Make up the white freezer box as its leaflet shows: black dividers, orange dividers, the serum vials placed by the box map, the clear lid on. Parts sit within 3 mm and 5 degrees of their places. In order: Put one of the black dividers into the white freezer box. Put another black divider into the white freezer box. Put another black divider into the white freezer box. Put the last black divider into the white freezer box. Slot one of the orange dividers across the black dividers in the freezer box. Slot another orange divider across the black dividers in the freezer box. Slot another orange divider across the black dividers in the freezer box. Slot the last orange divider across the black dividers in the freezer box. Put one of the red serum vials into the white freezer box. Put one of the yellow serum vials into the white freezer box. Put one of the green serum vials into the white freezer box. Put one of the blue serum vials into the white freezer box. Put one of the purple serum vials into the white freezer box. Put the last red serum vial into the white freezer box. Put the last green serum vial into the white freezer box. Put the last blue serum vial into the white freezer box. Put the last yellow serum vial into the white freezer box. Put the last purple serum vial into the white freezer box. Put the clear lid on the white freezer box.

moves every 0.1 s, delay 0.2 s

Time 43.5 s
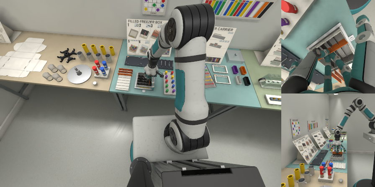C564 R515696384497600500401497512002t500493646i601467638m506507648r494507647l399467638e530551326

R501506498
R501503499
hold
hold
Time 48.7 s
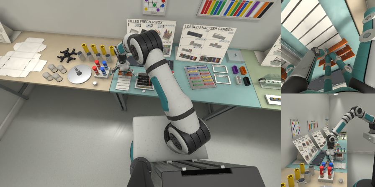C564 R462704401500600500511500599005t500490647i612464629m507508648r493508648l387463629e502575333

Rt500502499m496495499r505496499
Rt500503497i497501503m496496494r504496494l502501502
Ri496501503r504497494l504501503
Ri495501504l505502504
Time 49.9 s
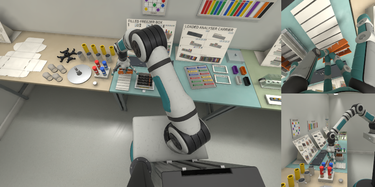C564 R467692399500600501482499598002t500492646i603467637m506507647r494507647l398467638e507566329

R545489484500461500500
R548494482500462500500
R549497482501464500500
R548499482501465500500
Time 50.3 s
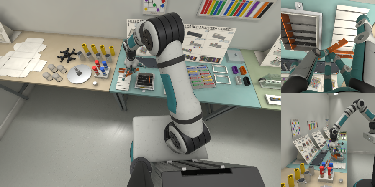C564 R485688393499600501431498573002t500492646i602467638m506507647r494507647l398467638e516555324

R547500483500466500500
R541503485500468500500
R532507488500472500500
R520509492500480500500
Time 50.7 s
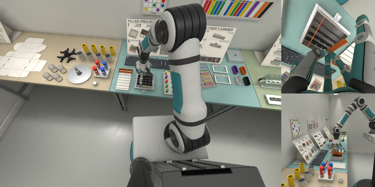C564 R505689386497600501403497526002t500492646i602467638m506507647r494507647l398467638e525549322

R510509496500489500500
R503507499500495500500
hold
hold
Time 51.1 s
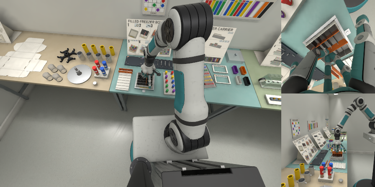C564 R509692385496600500401496511002t500492646i602467638m506507647r494507647l398467638e528549323

hold
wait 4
R501501499
R500503500499501499500
R500505500
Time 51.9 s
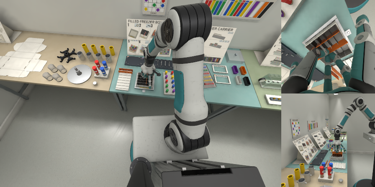C564 R509692385497600500401497511002t500492646i602467638m506507647r494507647l398467638e527550323

R501506499
R502508499
R501509499
R501510499
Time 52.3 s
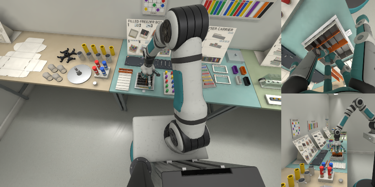C564 R509696385498600499401498512002t500492646i602467638m506507647r494507647l398467638e527552325

R501510498
R501506498
R501502499
Rm496497498
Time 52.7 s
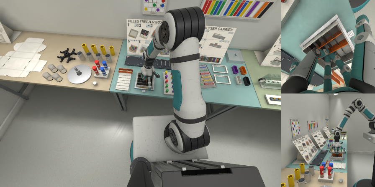C564 R509700385498600499401498512002t500491646i602467638m506506647r493506647l398467638e526554327

R501500499
hold
hold
Rt500502499m497498498r503498498
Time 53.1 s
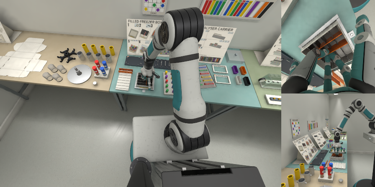C564 R509700385498600500401498512002t500491647i602467638m506506647r494506647l398467638e526554328

R501498499t500501499m499499499r501499499
Rt500499500m500501500r500501500
Rr500501500
Rt500499500m501501500r500501500
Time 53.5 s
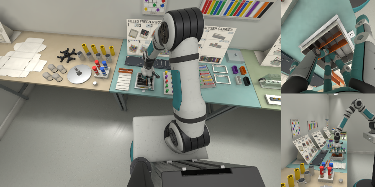C564 R509700385498600500401498512004t500490647i602467638m507507648r493507647l398467638e526554328

Rt500499500m501501500r499501500
Rt500497500m502503500r498502500
Rt500496500i503499498m502504500r498504500l498499498
Rt500497500i504499497r498504500l496499497
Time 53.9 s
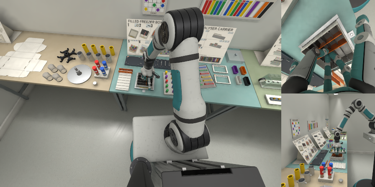C564 R509700385498600499401498512006t500489647i602467638m508508647r492508647l398467638e526554328

Rm502504500r498504500
R501498500
R500491500501502500500m502503500
R497484501501507500500i502499499m501501500l498499499
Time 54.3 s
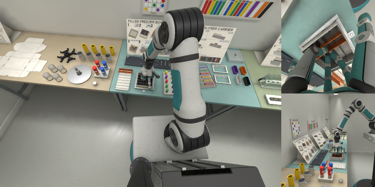C564 R509699385498600500401498512014t500486647i605466636m509512647r490512647l395466635e526554327

R483483507500520500500i504498496m499499500r501499500l496498497
R467487515499534500500i505498496l495498496
R456493522499541499500i505498496l496499496
R451497524500543499500l497499497
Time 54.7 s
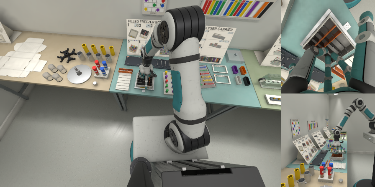C564 R501694389498600500408498539014t500486647i609465633m509512647r491512647l391464633e523553326

R450499524500543500500i502500498r501500500l497499497
R450499524500543501500l498499498
R452501524500543501500l496499496
R454503522500542500500i503499497
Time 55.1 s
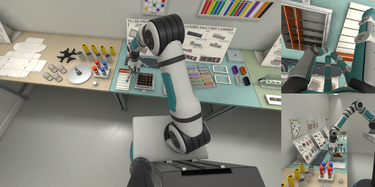C564 R480693399500600500449499586013t500486647i610464631m509512647r491512647l390464632e513562330

R464508517500538500500
R476512511500531501500
R489513505500520501500l498499498
R498510502501510501500
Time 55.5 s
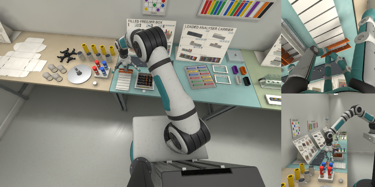C564 R463698407500600500506500600013t500486647i611464631m509512647r492512647l390464631e505574334

R501505500l497499497
R501501499500501500500
hold
hold
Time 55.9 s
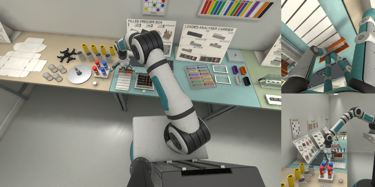C564 R463700407500600500512500599013t500486647i611464631m509512647r492512647l389464631e504577335

R502504499
R502508499t500502500i502499498m498498500r501498500l498499498
R502508499t500505500m496495500r503495500
R501506499t500505500
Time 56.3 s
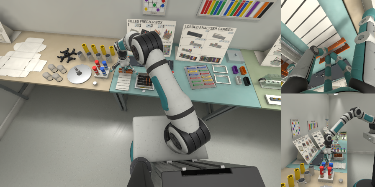C564 R463702407500600500511500599012t500486647i611464631m509511647r492511647l389464631e503579336

Rt500505500m496495499r504495499
Rt500505500m495494501r505494501
Rt500502499
Rt500503497i499500501m496496496r504497496l501500501
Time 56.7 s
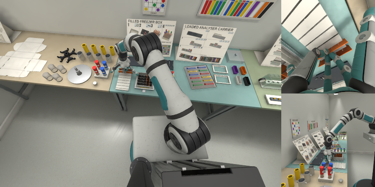C564 R463704407500600500511500599003t500491647i612464630m507507649r493507649l388464630e503580336

Ri497501503l503501502
Ri496501504l504501503
R501497499l503501503
R501490499500498500500t500502499i497501503l506502505
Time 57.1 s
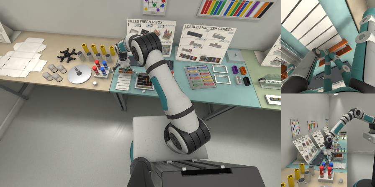C564 R463704407500600500511500599002t500492646i610464632m506507648r493507647l391464632e503580336

R502481498500494500500l506502505
R509471495501480501500l503501502
R518466490501465501500l502501501
R529470484501458500500l501501501
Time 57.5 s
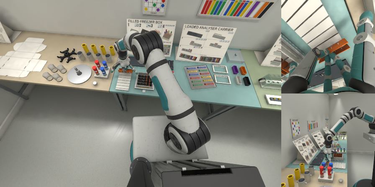C564 R464697406500600500498500600002t500492646i606465635m506507647r493507647l396466637e505574334

R537480479501456500500l502501501
R544489475501456500500
R549494472500456500500
R550497471500457500500
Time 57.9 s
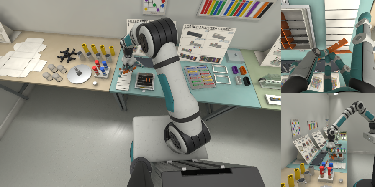C564 R479688399498600502439497579002t500492646i606465636m506507647r493507647l398467638e513559327

R548500473500459500500
R540504477500463500500
R530507482500469500500
R517510490500480500500
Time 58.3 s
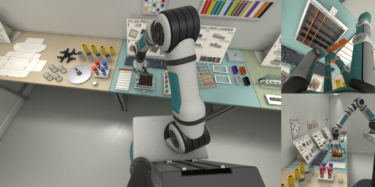C564 R500689387497600501403497525002t500492646i606465636m506507647r493507647l399467638e523550323

R508510496500490500500
hold
R501501499
hold
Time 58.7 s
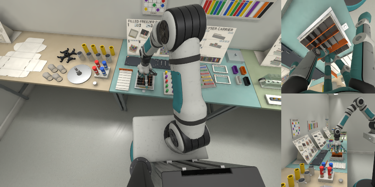C564 R503692385497600500401497511002t500492646i606465636m506507647r493507647l399467638e525551323

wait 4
R500501500
R500503500
R500505500
R501505499
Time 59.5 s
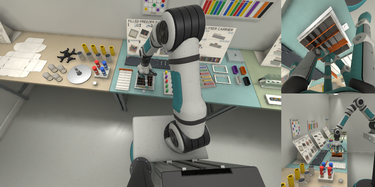C564 R503694386497600500401497512002t500492646i606465636m506507647r493507647l399467638e524551324

R501507499
R501510499
R501510499
R501508499
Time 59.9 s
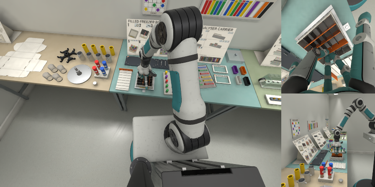C564 R502697386497600500401497512002t500492646i606465636m506507647r493507647l399467638e524553326

R501506499
R501503499
hold
hold
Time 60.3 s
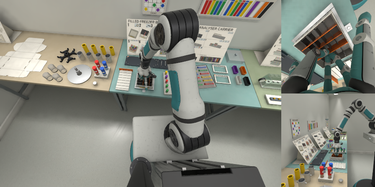C564 R502700386497600500401497512002t500492646i606465636m506507647r494507647l399467638e523555328

Rt500501500i501500500m498499499r502499499
R501498499t500501500m499500500r501500500
Rt500499500m500501500r500501500
Ri500499500m501501500r499501500
Rt500498499i498500502
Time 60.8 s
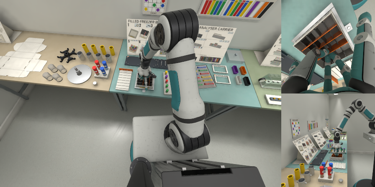C564 R502700386497600500401497512003t500491646i605466636m507507648r493507647l399467638e523555327

Ri499500501m501501500r499501500
Rt500496500m502503500r498503500
Rt500497501i502500499l499500499
Rr498504500
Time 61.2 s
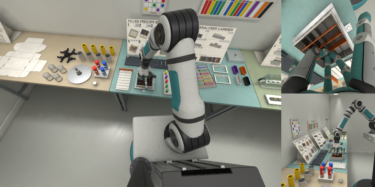C564 R502700386497600500401497512006t500490646i605465636m508508648r492508647l399467638e523555327

Rm501502500r498503500
R501498499501501500500r498503500
R500491499501503500500r499501500
R498484501500506500500i504499497r500499500l496498497
